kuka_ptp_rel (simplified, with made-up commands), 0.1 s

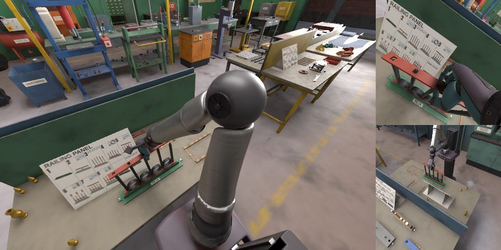R joints 38 17 49 127 -12 9 10, 450 108 256, -9 16 -98, 98 20 -6, 11, tips 19 27 107, 17 66 108, 5 40 64, -10 43 56, -22 42 51. Torso joints 727. Base. Head -31 45. Camera 12 112 855, 61 -37 -71, -52 -86 0

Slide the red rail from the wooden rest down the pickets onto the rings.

GRIP(0.0)
